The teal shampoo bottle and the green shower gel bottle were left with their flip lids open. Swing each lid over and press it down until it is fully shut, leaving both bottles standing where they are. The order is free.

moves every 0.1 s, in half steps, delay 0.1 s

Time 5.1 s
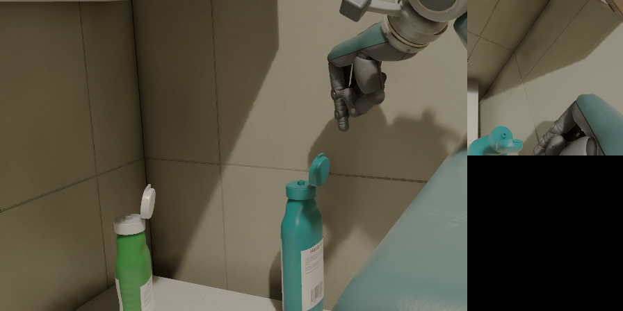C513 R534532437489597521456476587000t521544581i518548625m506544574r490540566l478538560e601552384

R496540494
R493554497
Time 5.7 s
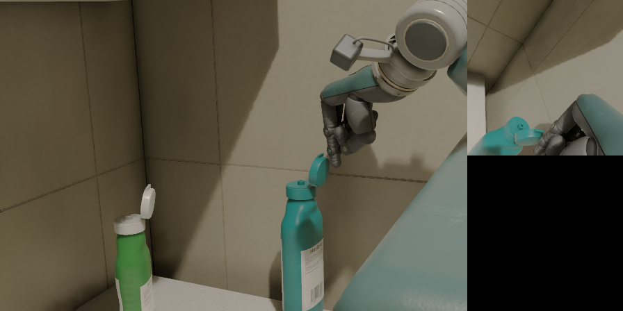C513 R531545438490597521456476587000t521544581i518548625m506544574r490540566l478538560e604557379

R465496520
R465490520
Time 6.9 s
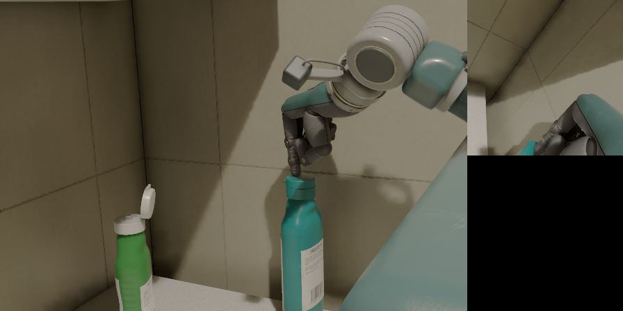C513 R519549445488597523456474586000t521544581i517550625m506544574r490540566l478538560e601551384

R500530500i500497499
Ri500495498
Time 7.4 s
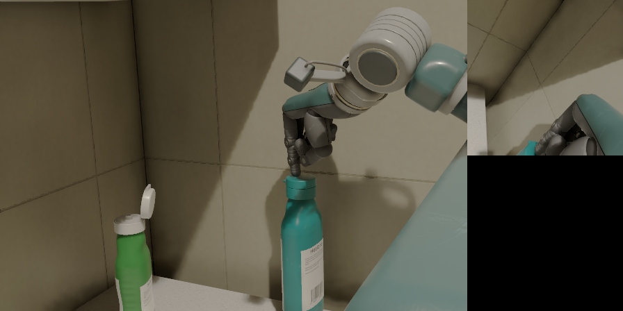C513 R519549445487596524456473586000t521544581i517550625m506544574r490540566l478538560e602552384

R499500502i501495498
R493482501e488488517
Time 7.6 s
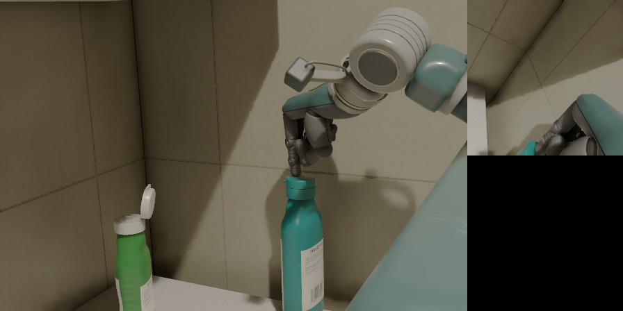C513 R519549445487596524456473586000t521544581i517550625m506544574r490540566l478538560e602551384

R483466493499498497500
R462458481504496502500
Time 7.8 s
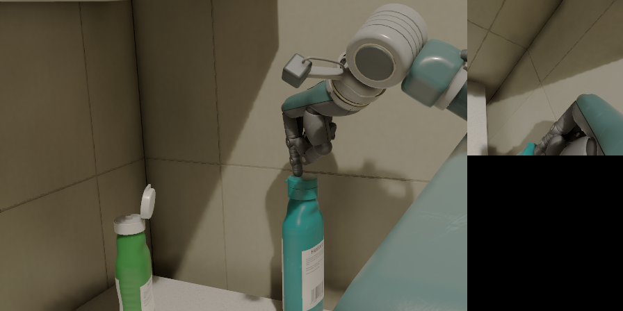C513 R519547446489597522456476587000t521544580i518544623m506544574r490540566l478538560e600549387

R442466473507494503500
R427478468510492507500
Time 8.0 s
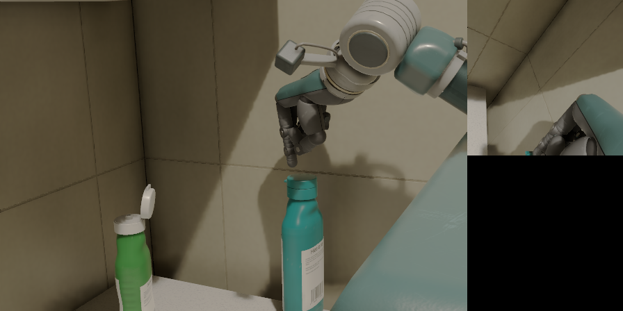C513 R516544444488597522455475586000t521543580i518544623m506544574r490540566l478538560e599548388

R420488468510490507500i500502501
R418494469510490507500
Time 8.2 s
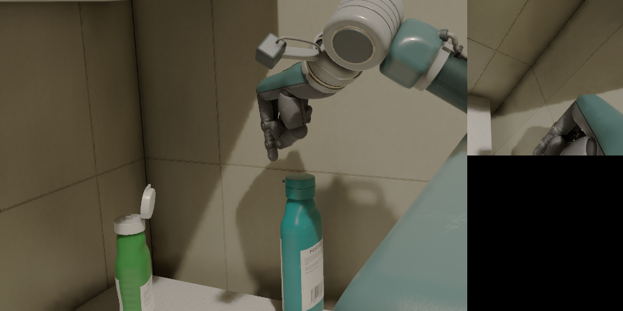C513 R507541441485595526453470583000t521543580i518544623m506544574r490540566l478538560e596542392

R418498469508490506500
R420498468508490506500i499502501
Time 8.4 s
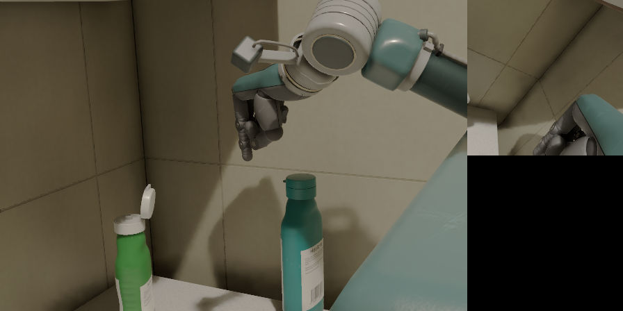C513 R500541439483594528451467581000t521544580i518546624m506544574r490540566l478538560e595540394

R420500468510490507500
R428500471510492507500
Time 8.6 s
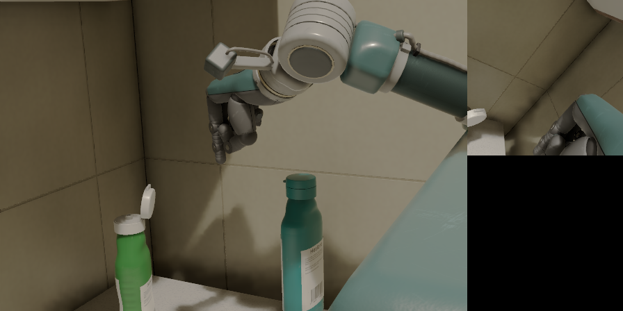C513 R490540436480593531449463577000t521544580i517547624m506544574r490540566l478538560e590533398

R441502476507494505500
R461500483505496504500
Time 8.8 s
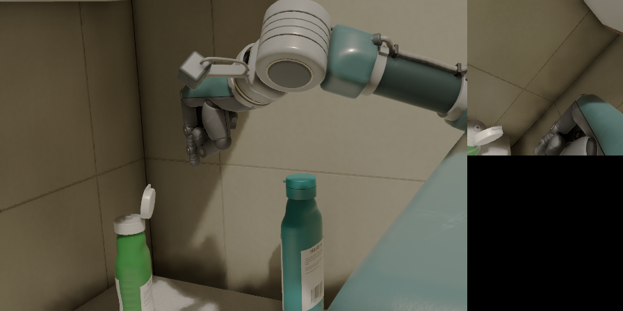C513 R482541434477591534447459575000t521544580i517547624m506544574r490540566l478538560e586529400

hold
R498498495
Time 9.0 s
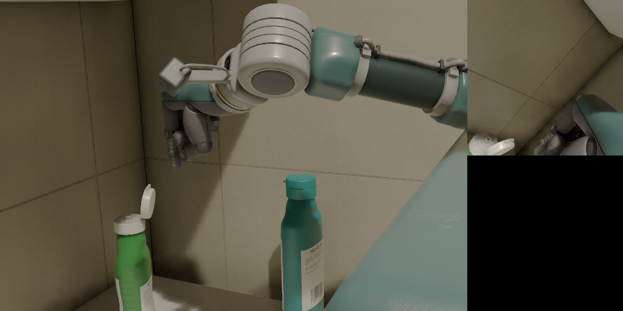C513 R479541433476591534447458574000t521544580i517547624m506544574r490540566l478538560e585528401

hold
hold
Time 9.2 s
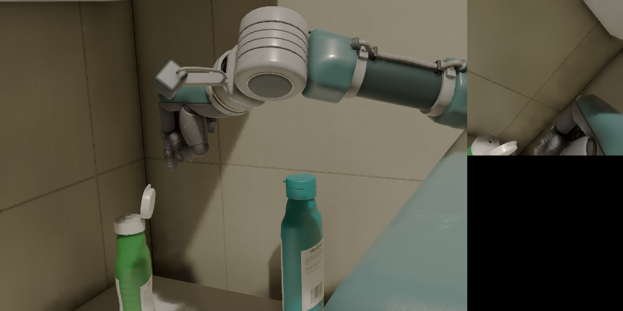C513 R479541432476591535447458573000t521544580i517547624m506544574r490540566l478538560e585528401

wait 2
R502496496
R502496494
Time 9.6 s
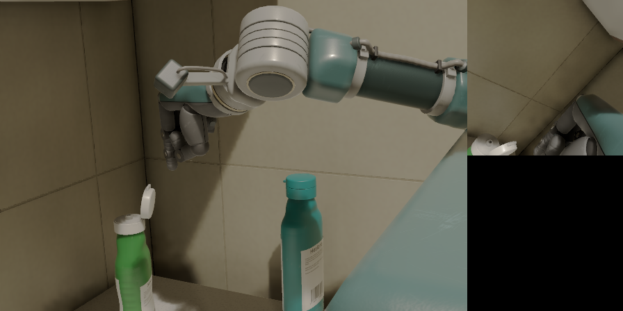C513 R479541432476591534447458573000t521544580i517547624m506544574r490540566l478538560e585528401

hold
hold
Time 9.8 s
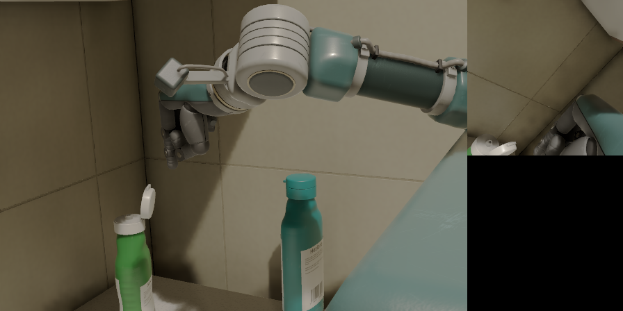C513 R479540432476591534447458573000t521544580i517547624m506544574r490540566l478538560e585528401

R500502496
R500524491
R496544485
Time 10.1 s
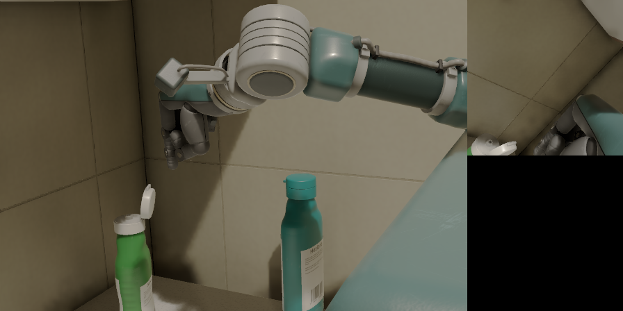C513 R479541432476591534447458573000t521544580i517547624m506544574r490540566l478538560e585528401

R483550484
R466538487
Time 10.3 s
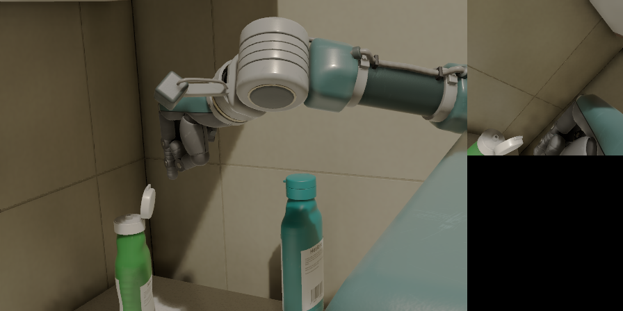C513 R478545431476591534447458573000t521544580i517547624m506544574r490540566l478538560e586529401

R457516494
R457498499
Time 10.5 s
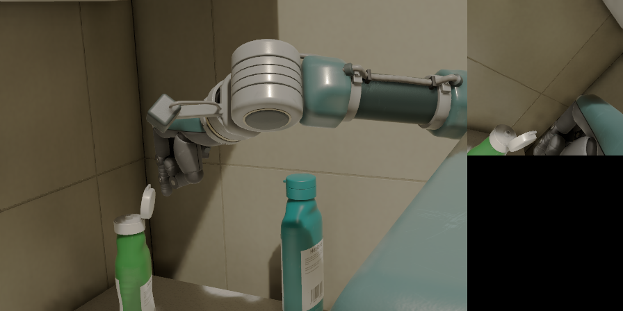C513 R475549430476591535447458573000t521544580i517547624m506544574r490540566l478538560e583527402

R461492500
R463496499e467470510
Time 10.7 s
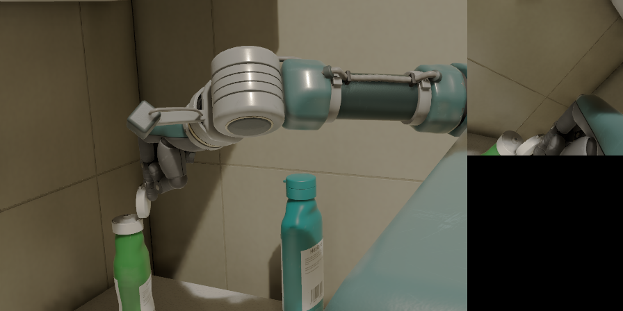C513 R470549430476591534447458573000t521544580i517546624m506544574r490540566l478538560e577522404

R468506499e472476510
R472510499e473486508
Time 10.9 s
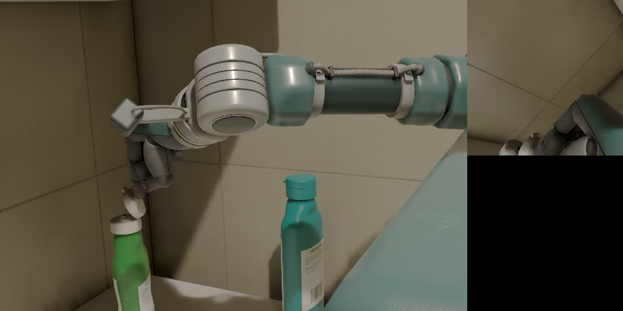C513 R467549430476591534447458573000t521544580i517546624m506544574r490540566l478538560e575521405

R482518496
R490518498
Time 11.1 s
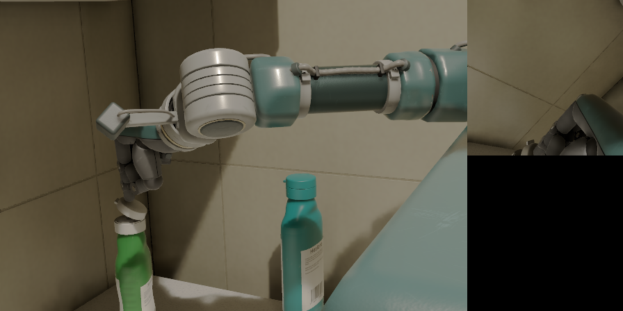C513 R464550431476591535447458573000t521544580i517546624m506544574r490540566l478538560e573519406

R500520496
R505522493
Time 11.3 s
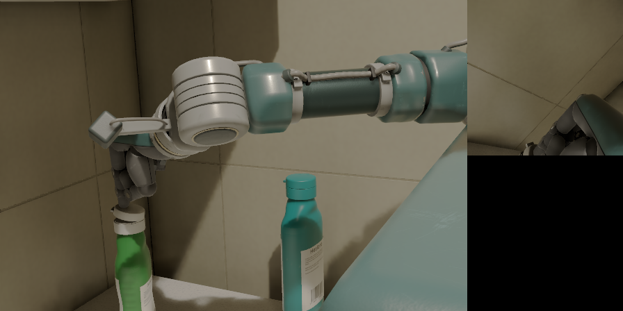C513 R463552431475591535447458573000t521544580i517546624m506544574r490540566l478538560e571519406

R506522492
R505526493
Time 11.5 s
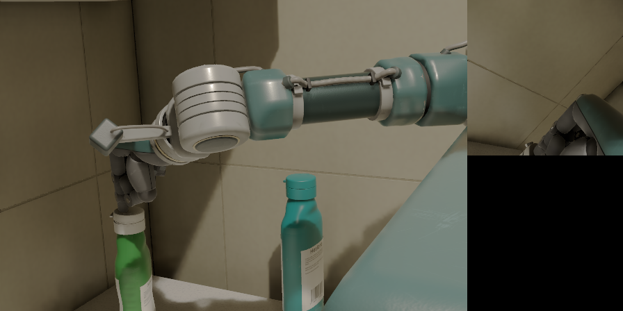C513 R463553430475590535447457573000t521544580i517548625m506544574r490540566l478538560e571519406

R504524495i500499500
hold
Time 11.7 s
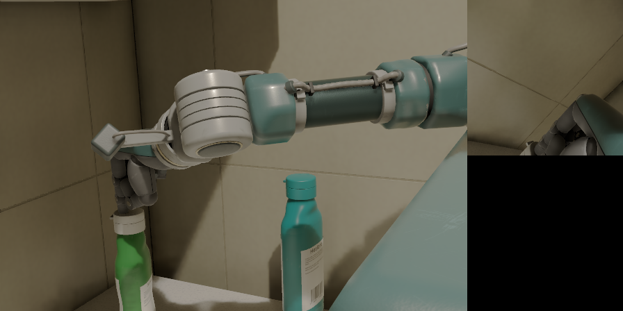C513 R463554430474590536447456573000t521544580i517551625m506544574r490540566l478538560e572520406

Ri501496499
hold
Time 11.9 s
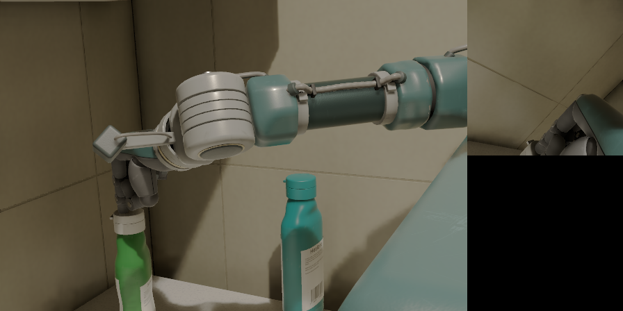C513 R463554429474590536447456572000t521544580i516553626m506544574r490540566l478538560e572520406

Ri501494498
R501512503i501493498
R497494507
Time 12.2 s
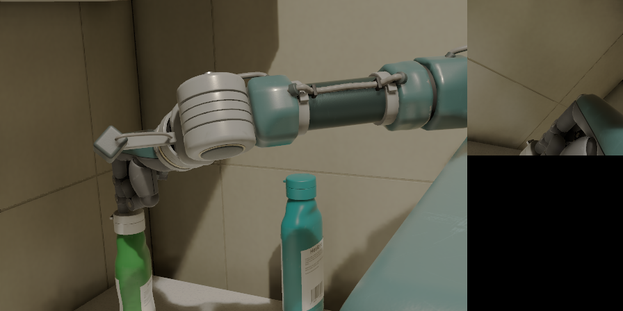C513 R463554429474590536447455572000t521544580i517553626m506544574r490540566l478538560e572520406

R497474507
R501458503i501493498
